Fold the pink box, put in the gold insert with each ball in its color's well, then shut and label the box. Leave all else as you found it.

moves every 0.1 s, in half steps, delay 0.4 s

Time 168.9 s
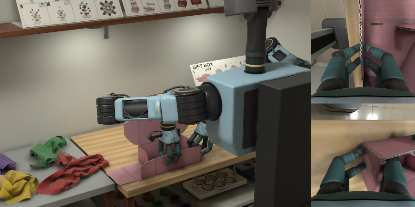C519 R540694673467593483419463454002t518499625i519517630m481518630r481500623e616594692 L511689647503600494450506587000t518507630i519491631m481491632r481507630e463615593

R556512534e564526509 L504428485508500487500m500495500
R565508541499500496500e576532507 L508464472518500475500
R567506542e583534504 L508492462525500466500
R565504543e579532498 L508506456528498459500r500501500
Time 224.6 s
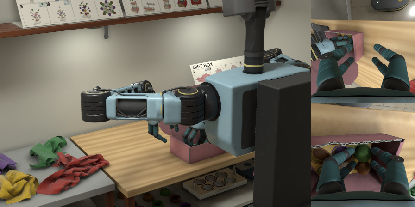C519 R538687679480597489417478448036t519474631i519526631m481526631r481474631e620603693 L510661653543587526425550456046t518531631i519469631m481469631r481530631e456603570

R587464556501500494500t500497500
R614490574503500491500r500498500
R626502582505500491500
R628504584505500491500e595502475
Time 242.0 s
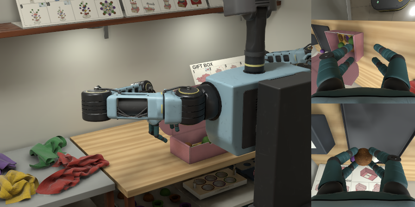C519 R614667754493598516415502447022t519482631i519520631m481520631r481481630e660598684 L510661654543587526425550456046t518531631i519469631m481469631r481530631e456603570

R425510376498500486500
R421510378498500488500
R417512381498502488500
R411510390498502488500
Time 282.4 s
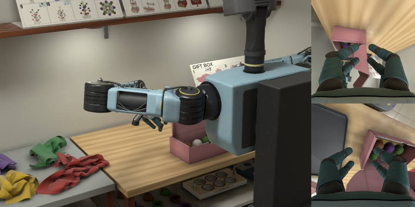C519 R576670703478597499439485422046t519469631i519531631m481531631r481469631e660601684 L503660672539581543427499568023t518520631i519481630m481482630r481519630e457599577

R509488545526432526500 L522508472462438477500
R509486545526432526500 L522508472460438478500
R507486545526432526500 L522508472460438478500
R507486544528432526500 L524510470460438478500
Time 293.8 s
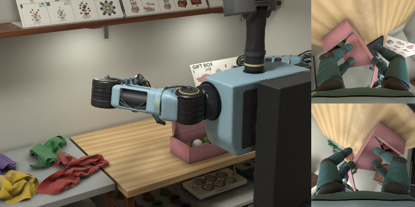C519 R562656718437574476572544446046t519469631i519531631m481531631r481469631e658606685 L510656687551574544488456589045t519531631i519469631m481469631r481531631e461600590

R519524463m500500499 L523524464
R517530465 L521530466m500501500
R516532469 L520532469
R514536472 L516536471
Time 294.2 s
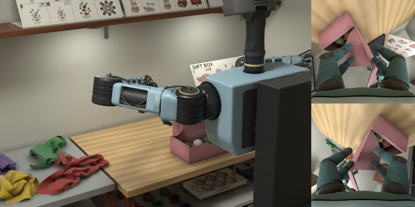C519 R561657712437574476572544446046t519469631i519531631m481531631r481469631e660605684 L516657686551574544487456589045t519531631i519469631m481468631r481531631e462598592

R514538474 L514538474
R513540478r500503500 L513540476
R511540480m500500501 L511542478
R510542484 L509544482
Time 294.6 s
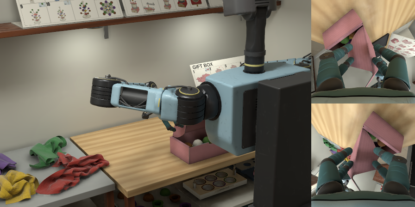C519 R564662707437573476572544446046t519469631i519531631m481531630r481467631e663606682 L519662681551574544486456589045t519531631i519469631m481469631r481531631e461599590

R508542487m500500501r500504500 L508542485
R507532491 L504532489
Rr500505499
R501506496 Lr500498500
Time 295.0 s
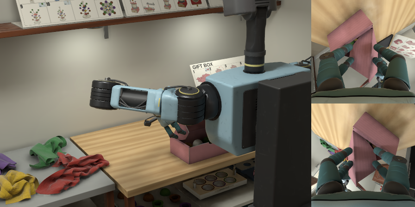C519 R566668704436573476572544446046t519469631i519531631m481531631r481467631e665608680 L521668677551574544486456589045t519531631i519469631m481469631r481532631e460601589

hold
Rm500498500r500505500
hold
R508492501t500492500i500507500m500506499r500498500 L497498496r500497500
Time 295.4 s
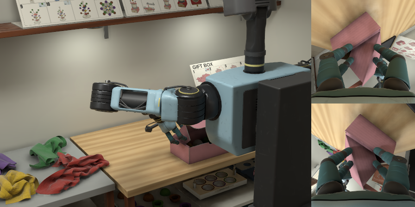C519 R567673703436573476572545446046t519469631i519531631m481532632r481467631e666609680 L522673676551574544487456589045t519531631i519469631m481469631r481532631e460603589

R524480509t500491500m500507499r500497500 L493498495m500501501
R537466515t500493500m500507499r500496499 L491500491e497496494
R545458517t500499501m500505500r500497500 L488500488r500496500
R543452516501502496500t500501500m500501500r500497500 L488500488
R538446510500506490500m500499500
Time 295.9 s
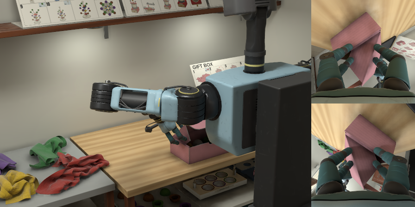C519 R567673703437573476572544446049t519467631i519532631m481533631r481467631e666609680 L522673676551574544487456589045t519531631i519469631m481469631r481532631e460603589

R522438501501512482500 Lm500500499r500494499
R507434491502518473500
R494430485503522465500 L499500496
R487428480503524463500 Lm500499500r500494499
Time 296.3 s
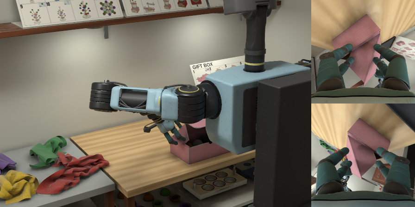C519 R574667706437574476572544446060t519461631i519538631m481540631r481463631e670607677 L520673675551574544487456589045t519531631i519469631m481469632r481533632e460602588

R483430478504526461500 Lr500493499
R480432477504526461500
R471442468504526461500
R457456458504526461500 Lr500493499
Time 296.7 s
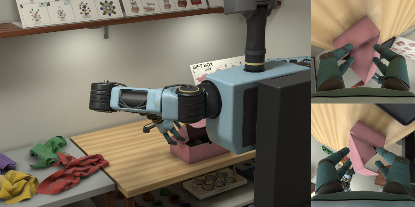C519 R576658706445581482572536440059t519462631i519538631m481539631r481462631e672604675 L520673675551574544486456589045t519531631i519469631m481470631r481533631e460603587

R439474445504526461500e403464553
R421490431504526461500e381458554
R409502421504526461500e358454550
R404508415504526463500
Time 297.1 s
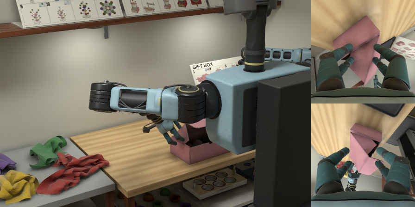C519 R574647702462592491569522431060t519462631i519538631m481539631r481462631e667600680 L520673675551574544486456589045t519531631i519469631m481469631r481532631e460603587

R411516422505524467500
R430526436504518473500
R453528457501512482500
R476518475
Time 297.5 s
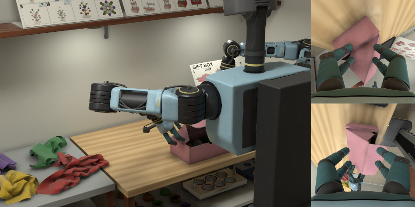C519 R563644693482598497561509421060t519462631i519538631m481539631r481462631e649593688 L520673675551574544486456589045t519531631i519469631m481469631r481531631e460603587

R492508489
hold
R502500498
Lr500494500
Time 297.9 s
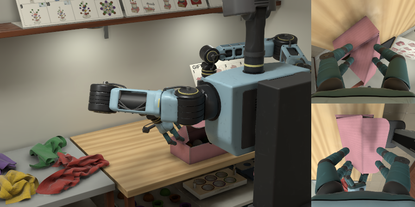C519 R551648682499600500553501415060t519462631i519538631m481539631r481462631e628589691 L519673675551574544486456589045t519531631i519469631m481469631r481531631e460603587

R500502498
R501516496
R503532493502498500500 L499498496t500506500i500494500m500494500r500501500
R503538495 L489482483t500507500i500493500m500493500r500503500
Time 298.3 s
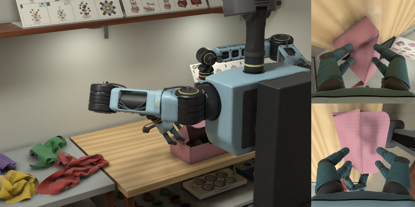C519 R550649681500600500552500414060t519462631i519538631m481539631r481462631e625590692 L519673675551574544486456589045t519531631i519469631m481469631r481531631e460603587

R502536498 L475464471t500499500i500501500m500501500r500496499
R500522500500498502500 L462450465500500502500
L455446470501502504500r500497500e489478451
L446462506502514512500r500501500
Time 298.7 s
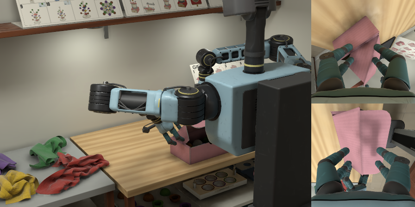C519 R549651681500600500552500414060t519462631i519538631m481539631r481462631e625590692 L519673674551574544486456589048t519532631i519468631m481468631r481531631e459603587

L442480545505526517500
L439494576505536521500r500502500
L441500588506540523500
Ri500500501 L446502587506540525500
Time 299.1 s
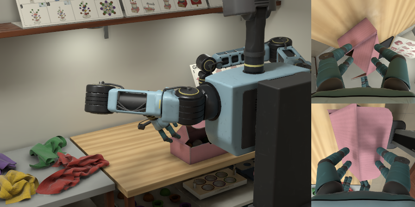C519 R549656681500600500553500415060t519462631i519538631m481538631r481462631e625592692 L514667670550574544487456589047t519532631i519468631m481468631r481529631e457601579

L458506581508540525500
L477512572508538527500
L496518565508538527500
L517522556508538527500
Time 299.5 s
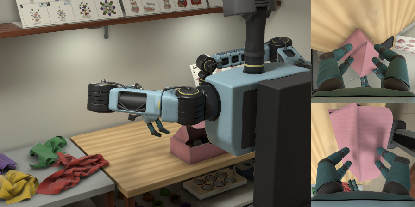C519 R549656681500600500553500415060t519462631i519538631m481539631r481462631e625593692 L504665679549578538507454588046t519531631i519469631m481469631r481531631e459602586

L530526552508540527500
L538528549508540527500
L539530547508540527500
L541530546508538527500
